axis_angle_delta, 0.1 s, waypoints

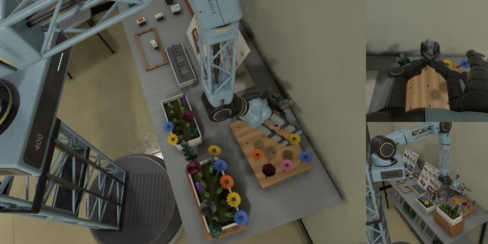R 747 198 187, 75 20 -63, 29 -96 4, 0, tips 0 -12 176, 30 100 173, 0 11 178, -30 106 171. Camera 568 -251 1094, -16 42 -90, 99 4 -16

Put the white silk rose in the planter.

position: -4.2 1.5 1.7; rotation: 0.52 0.04 -0.85 0.7; thumb: 0.0 0.4 -0.2; index: 0.0 0.0 0.0; middle: 0.0 -0.7 -0.3; ring: 0.0 -0.2 0.1
